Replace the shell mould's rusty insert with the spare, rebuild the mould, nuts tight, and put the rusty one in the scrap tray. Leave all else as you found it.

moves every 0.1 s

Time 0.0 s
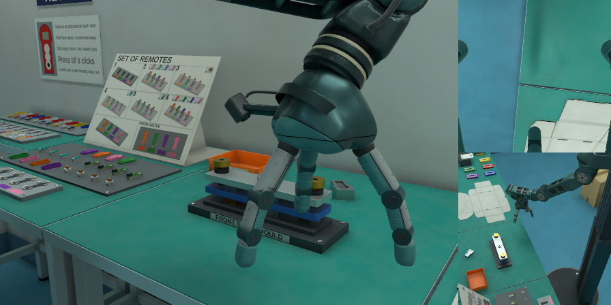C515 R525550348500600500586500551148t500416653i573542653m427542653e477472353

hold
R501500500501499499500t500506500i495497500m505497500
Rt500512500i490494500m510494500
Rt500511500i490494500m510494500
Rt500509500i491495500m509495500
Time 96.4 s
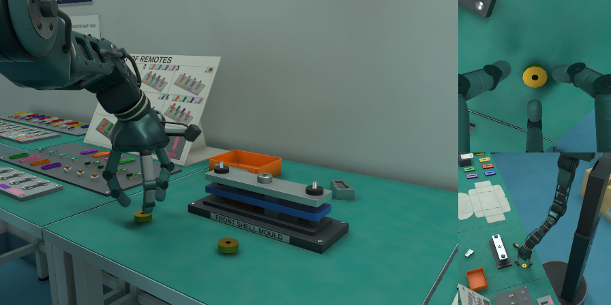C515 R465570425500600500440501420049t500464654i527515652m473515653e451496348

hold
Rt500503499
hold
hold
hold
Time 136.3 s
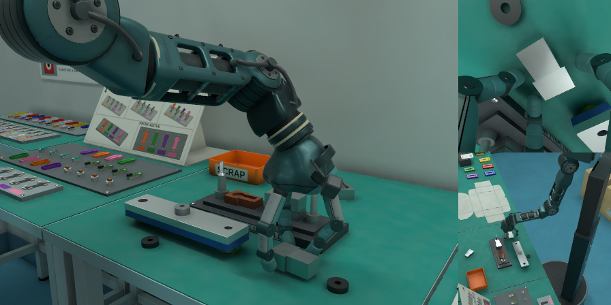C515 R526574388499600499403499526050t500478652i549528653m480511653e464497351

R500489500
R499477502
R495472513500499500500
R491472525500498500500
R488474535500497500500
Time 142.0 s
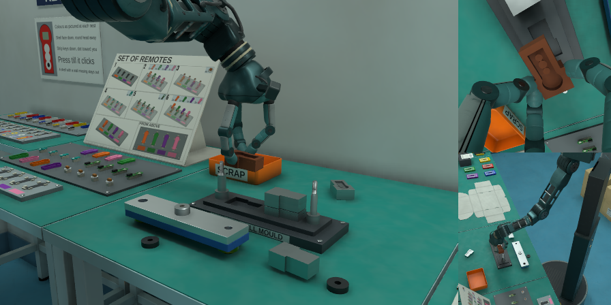C515 R510550440500600500400500506019t500495650i537522652m495503651e468486380

R496464535499480499500
R496467540500478500500
R496468540500477500500
R496468539500477499500
R496468538500477499500
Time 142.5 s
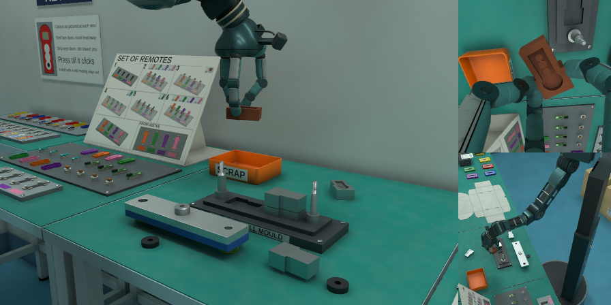C515 R509532460501600500406501467019t500495650i537522652m495503651e469477392

R496468538501478499500
R496467538501478499500
R496467539501477500500
R496468539500477500500
R497468538500478499500
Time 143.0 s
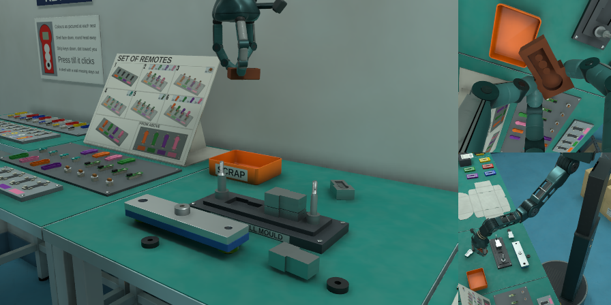C515 R507516481502600501428502431019t500495650i537522652m495503651e472462406

R496469536501479499500
R497473530501482500500
R498480522501486500500
R499488512501493500500
hold
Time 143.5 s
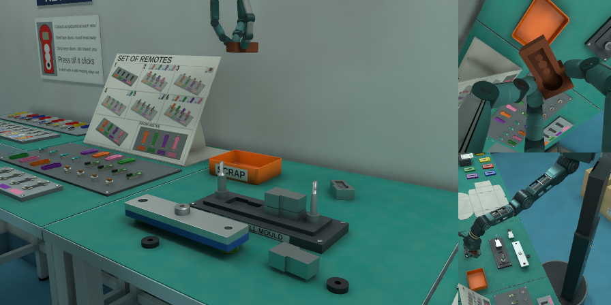C515 R506504495503600502450503413019t500495650i537522652m495503651e475440416

hold
hold
R505501497
R508503494500501499500
R507502495
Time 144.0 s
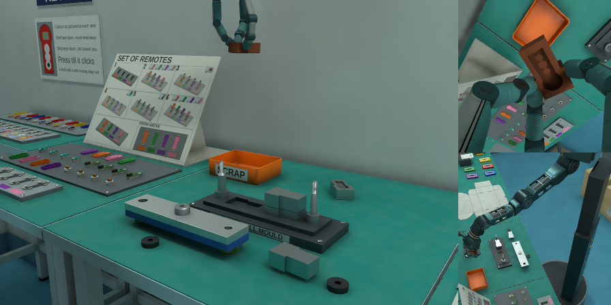C515 R507505494503600502450503414019t500495650i537522652m495503651e476442415

R502500498500501500500
hold
R499499499
hold
hold
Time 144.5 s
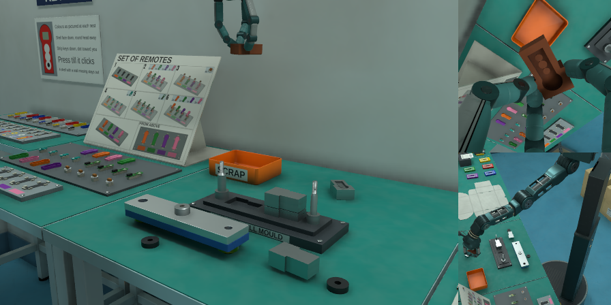C515 R508505494503600502449503414019t500495650i537522652m495503651e476443415

hold
R500500500
R500505500e500506500
R500510500e500514500
R500514499e500518500
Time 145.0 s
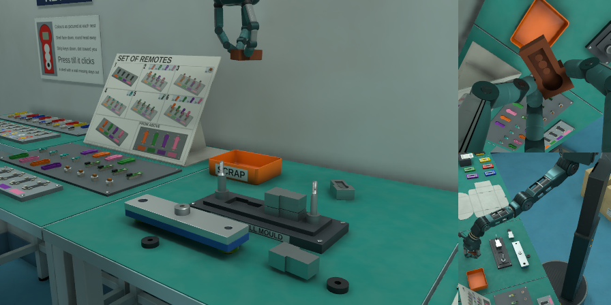C515 R508509494503600502449503414019t500495650i537522652m495503651e476445415

R500516500e500519500
R500521499e500522500
R500525499e500522500
R500526500e500519501
R500525500e500520501
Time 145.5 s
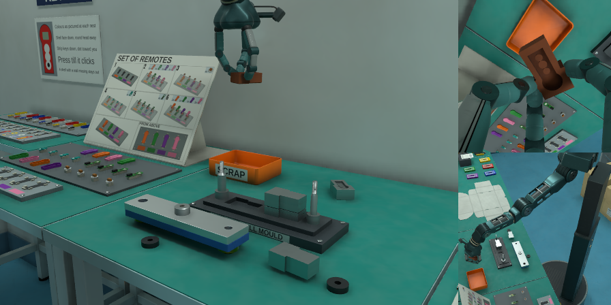C515 R508522494502600502449503414019t500495650i537522652m495503651e476456415

R499523500e500522500
R499522499e500522500
R500519499e500521500
R500519500e500520500
R500520500e500521500
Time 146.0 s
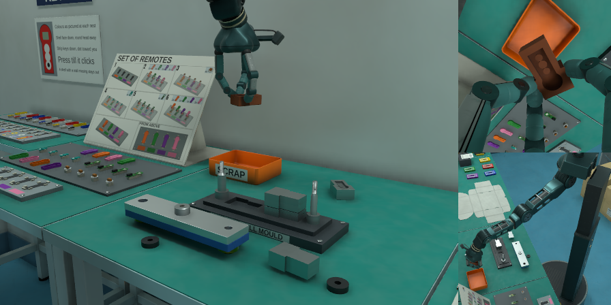C515 R508534494503600503449503414019t500495650i537522652m495503651e476468415

R500521500e500522500
R500521500e500523500
R500522499e500523500
R500520499e500523500
R500520499e500523500
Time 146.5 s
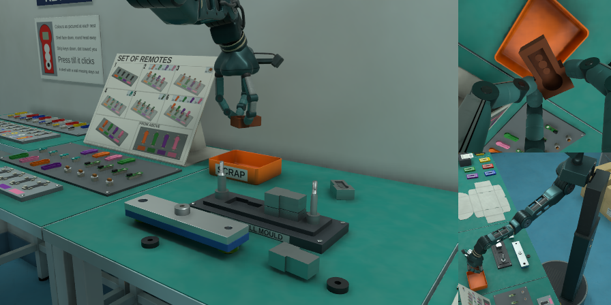C515 R508546494503600502449503414019t500495650i537522652m495503651e476480415

R500520500e500522500
R500522500e500522500
R500521500e500522500
R500521500e500522500
R499521500e500523500
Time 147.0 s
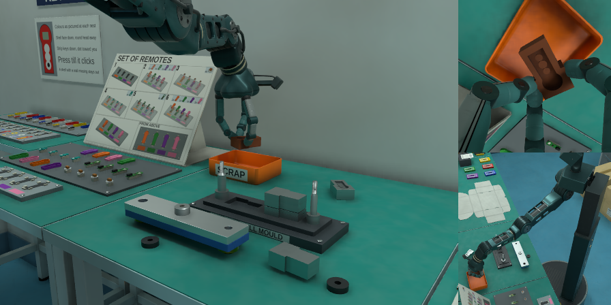C515 R508558494503600503449503414019t500495650i537522652m495503651e476492415

R499521499e500523500
R500520499e500522500
R500520500e500521500
R500519500e500522500
R500517500e500523499
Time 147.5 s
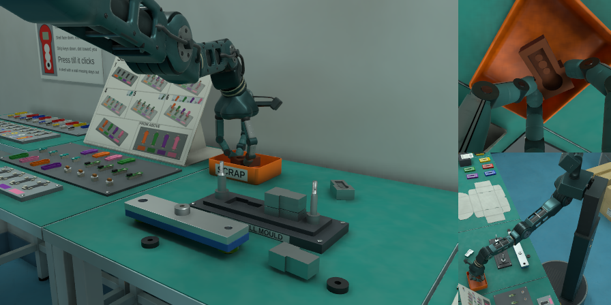C515 R508570494502600502449503414019t500495650i537522652m495503651e476504415

R500514500e500523499
R500509500e500514499
R500505499e500507500
Re500501500
hold
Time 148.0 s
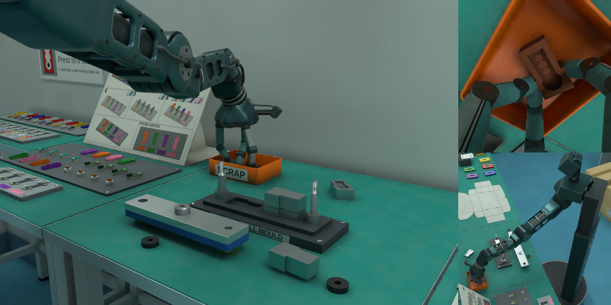C515 R508574494503600502449503414019t500495650i537522652m495503651e476511415

hold
hold
R500500500t500506496i477487493m522487482
Rt500491502i522513498m493504501
Ri523514499
Ri525515498m491505501
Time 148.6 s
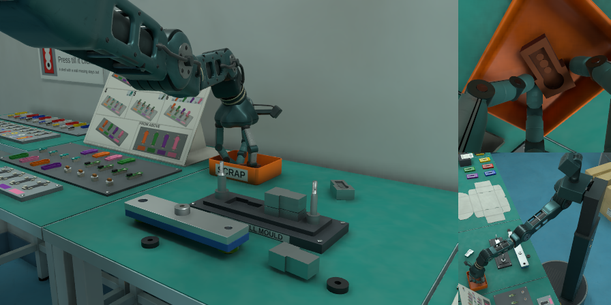C515 R508574494503600503449504414028t500490651i544525652m493504651e476510415

Ri507504499m495503501
Ri492496501
Ri487493501
Ri490494501m501500500
hold
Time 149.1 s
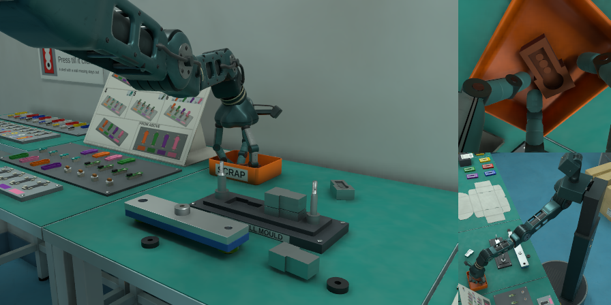C515 R508574494503600502449503414041t500486652i550529652m487507652e476511415

Ri497498501
hold
hold
R500489499
R500478499
R500472500
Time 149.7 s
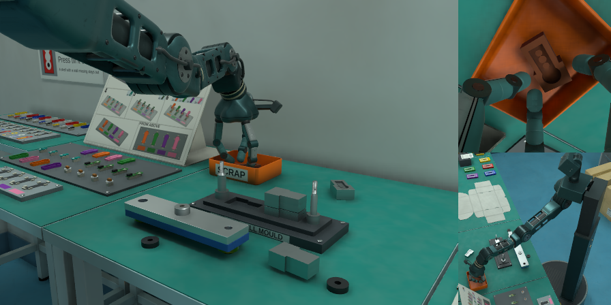C515 R508569494503600503449504414038t500486652i547527653m488507652e476512415

R500472500500501500500
R503474498502511500500
R507480496504522500500
R510489495506531500500
R511497494508536501500
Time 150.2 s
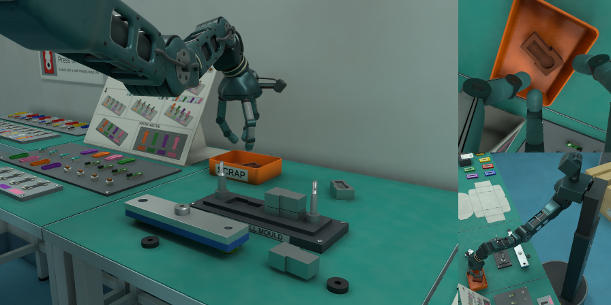C515 R510558493504600507427508432038t500486652i547527653m488507652e475513415

R512501494510538501500
R512500494510538502500
R511500494511537503500
R511500494512536504500
R511501493512536505500
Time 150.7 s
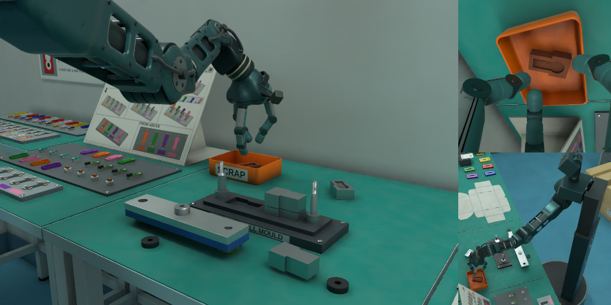C515 R517558490510597523401511497038t500486652i547527653m488507652e474515414

R511500493512536506500
R511500494513535507500
R511500494513534508500
R511501493513534509500
R510501493513534509500
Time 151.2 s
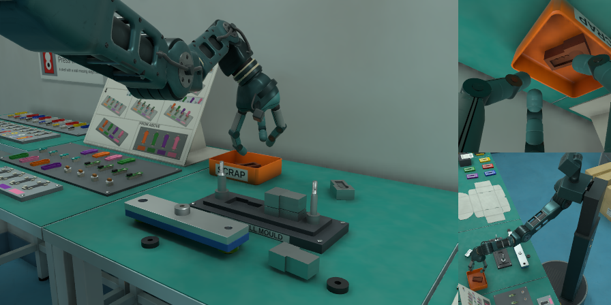C515 R523558486517591537419491558038t500486652i547527653m488507652e477514414

R510500494513533510500
R511499494513532511500
R511500494512531512500
R510501493511530513500
R510500494511530513500
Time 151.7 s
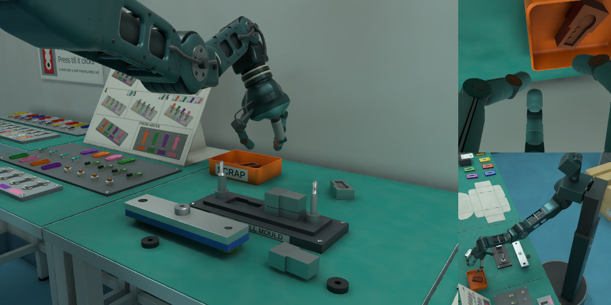C515 R528558484524586545463465586038t500486652i547527653m488507652e483511412

R511500494512530513500
R510500494512529514500
R510500493511529515500
R510499494510529516500
R510500493509529516500
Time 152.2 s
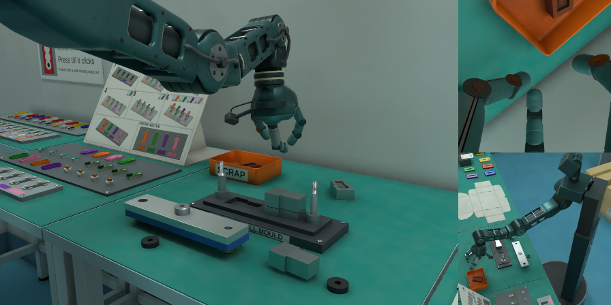C515 R533558480528582549523445580038t500486652i547527653m488507652e490510409

R510500493508529516500
R510500492507529516500
R509499491506529517500
R508500490505529518500
R507499489503530518500
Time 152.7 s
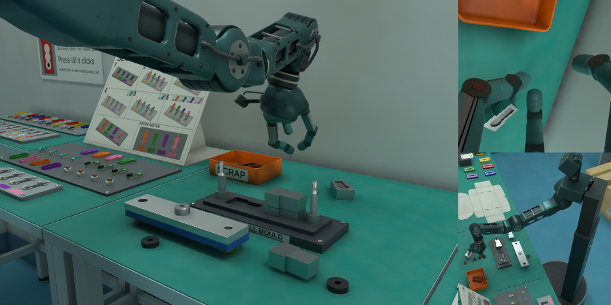C515 R539558476528585544578453541038t500486652i547527653m488507652e498509404

R506499487501531518500
R505501486499532518500
R504503485498532517500
R504505484496533517500
R504508484495534517500
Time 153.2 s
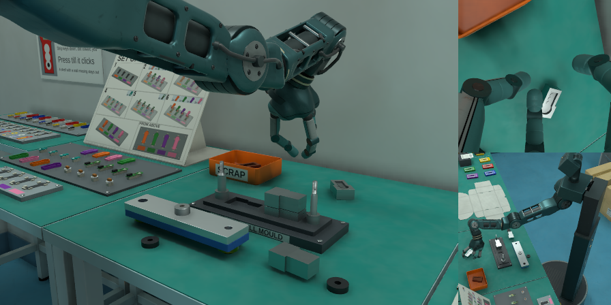C515 R541559468521594527598483486038t500486652i547527653m488507652e503510400

R503509484494534516500
R502510483493535515500
R502510483492536513500
R502510484491535511500
R502509487493530508500
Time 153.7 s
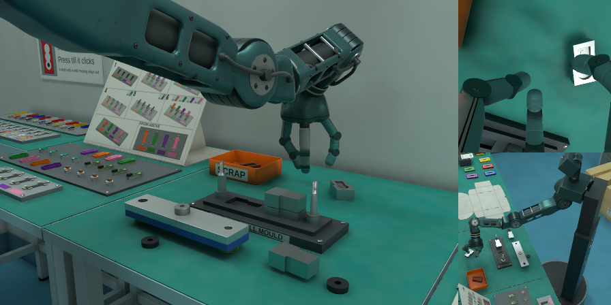C515 R542564459507599508575500434038t500486652i547527653m488507652e506514396

R502506490495523506500
R501504494497512504500
R501501498499504501500
hold
hold
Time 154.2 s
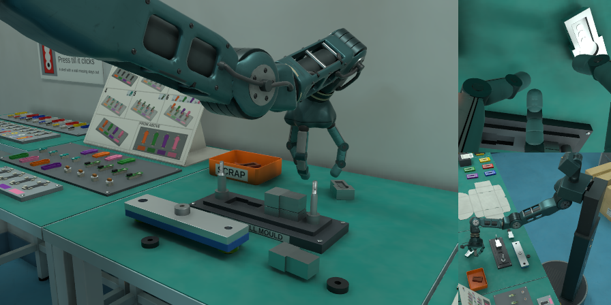C515 R542566455500600500554500416038t500486652i547527653m488507652e506517394

B501500500
B509500500
R500500500 B523500500
B533500500
B531500501
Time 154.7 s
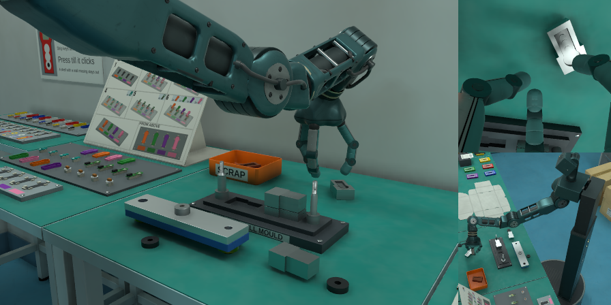C515 R550566456501600500554500416038t500486652i547527653m488507652e514517395

B519500501
hold
hold
hold
hold
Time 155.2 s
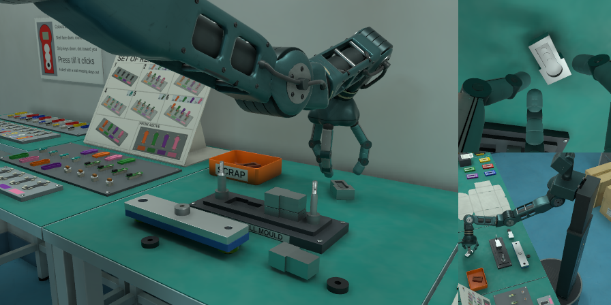C515 R554566457500600500555500416038t500486652i547527653m488507652e518517396

hold
hold
hold
hold
hold
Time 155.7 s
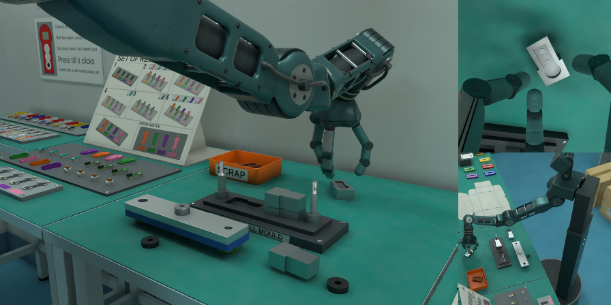C515 R554566457500600500555500416038t500486652i547527653m488507652e518517395

Rt500495500i502501500m495503500
Rt500493500m493504500
hold
hold
hold
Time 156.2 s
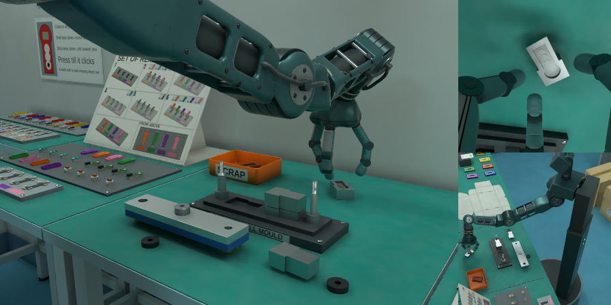C515 R555566457500600500555500416049t500479652i548528653m481511652e518517395

Rt500499500
hold
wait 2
R500509495
R501519492500501500500
R501521493
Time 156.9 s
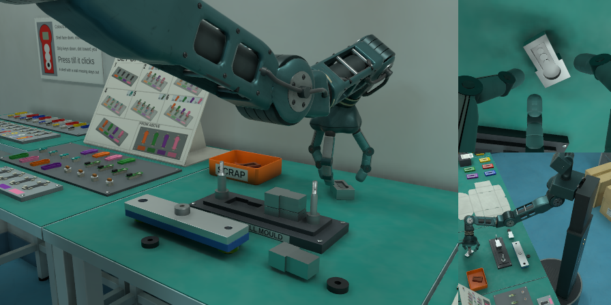C515 R555570455500600500554500416050t500478652i548528653m481511652e518520394

R500516498
R499509500
R500503500
hold
hold
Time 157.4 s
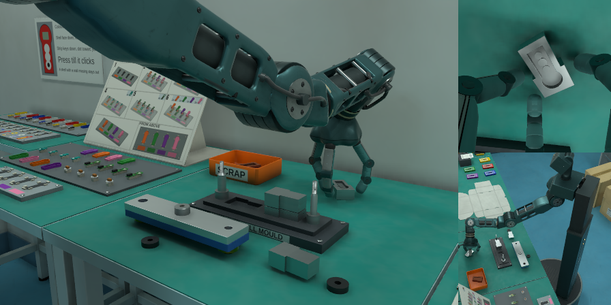C515 R555575455500600500554500416050t500478652i548528653m481511652e518521393

Rt500502500i498499500m502499500
Rt500504500i496498500m504498500
Rt500504500
Rt500504500i496498500m504498500
Rt500504500i496498500m504498500
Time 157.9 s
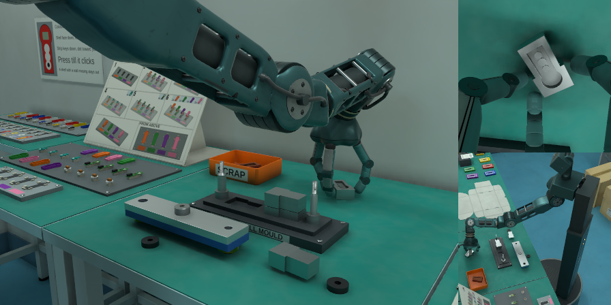C515 R555575455500600500554500416040t500483652i544525653m485509652e518521393

Rt500504500i496498500m504498500
Rt500504500i496498500m504497500
Rt500504500i496497500m504497500
Rt500504500i496497500m505497500
Rt500504500i496497500m505497500
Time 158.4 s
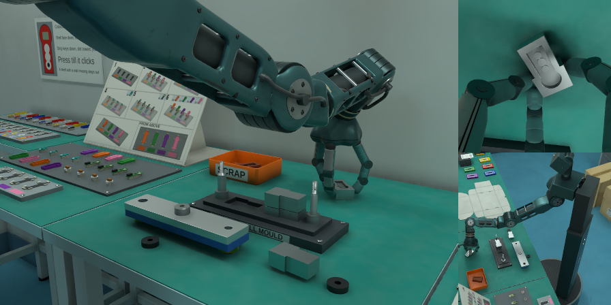C515 R555575455500600500554500416029t500489652i540523653m490506653e518521393

Rt500505500i500500499m505497500
Rt500503500m505497499
Rt500514492i478487494m519489486
Rt500527479i458476481m534480466
Rt500531474i453473474m538478457
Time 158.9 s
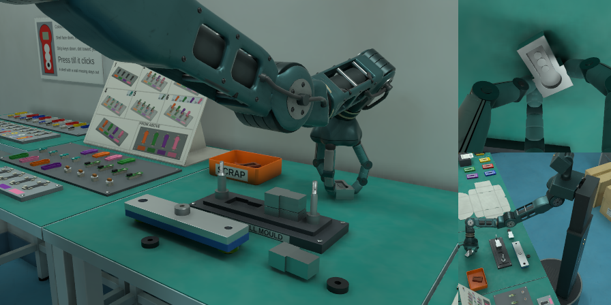C515 R555575455500600500554500416021t500494651i538522652m495503652e518521393

R500497500
R500492500t500530476i453473472m538478457e500493500
R500486500t500531475i452472471m539477456e500486500
R500481500t500532473i450471468m540477452e500481500
R499477500t500533471i449470466m541476449e500479500
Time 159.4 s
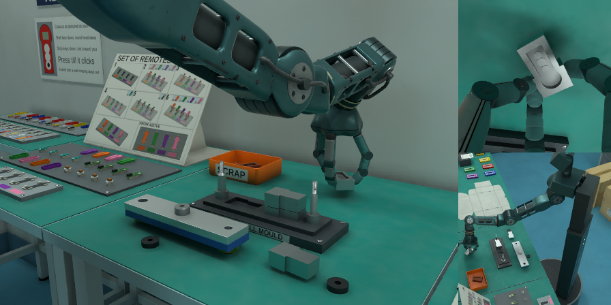C515 R555570455500600500554500416020t500495650i537522652m495503652e518516393

R500473500e500477500
R500470500e500477500
R500472500e500478500
R500476500e500479500
R500478500e500479500
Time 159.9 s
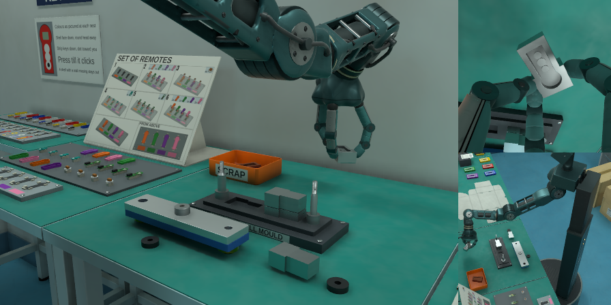C515 R555555455500600500554500416019t500495650i537522652m495503652e518504393

R500479500e500479500
R500478500e500479500
R500478499e500480500
R500478499e500480500
R500478500e500479500
